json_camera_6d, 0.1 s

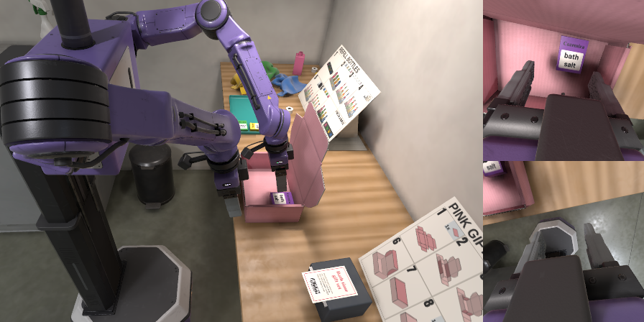R -18 95 763, 15 73 67, 7 67 -74, 60. L 117 50 983, 14 73 67, 8 66 -74, 84. Base. Camera 1632, 7 -75 -66
{"right": {"position": [-0.018, 0.095, 0.763], "rotation": [0.987, -0.154, -0.048, 0.068, 0.669, -0.740], "gripper": 0.060}, "left": {"position": [0.117, 0.050, 0.983], "rotation": [0.986, -0.161, -0.037, 0.080, 0.663, -0.744], "gripper": 0.084}, "base": [0.000, 0.000, 0.000]}

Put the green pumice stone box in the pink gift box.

{"right": {"position": [-0.017, 0.095, 0.763], "rotation": [0.987, -0.155, -0.048, 0.068, 0.669, -0.741], "gripper": 0.060}, "left": {"position": [0.108, -0.016, 1.029], "rotation": [0.987, -0.155, -0.031, 0.081, 0.665, -0.743], "gripper": 0.084}, "base": [0.000, 0.000, 0.000]}
